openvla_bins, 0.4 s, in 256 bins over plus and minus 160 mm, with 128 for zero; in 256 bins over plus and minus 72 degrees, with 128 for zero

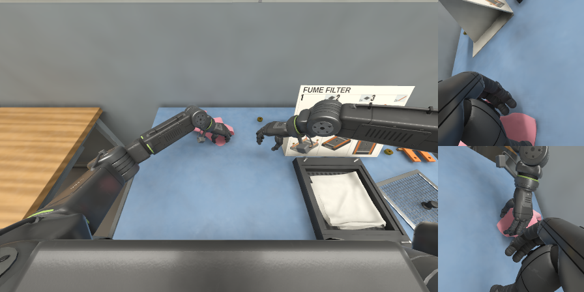R 172 -4 526, 0 57 82, -82 -47 33, 39, tips 13 14 104, 17 65 105, 3 65 105, -11 66 102, -23 67 92. L 8 -24 693, -2 50 87, -99 14 -10, 43, tips 12 -12 104, 18 -68 106, 4 -67 105, -10 -67 102, -23 -68 92. Base. Head 0 55. Camera 582, 0 -57 -82

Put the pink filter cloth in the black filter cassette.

128 128 128 128 128 128 122 128 128 128 128 128 128 128 128 128 128 128 128 128 128 128 128 127 128 124 130 130 136 128 128 128 128 128 128 128 128 128 128 128 128 128 128 128 128 128 128 128 128
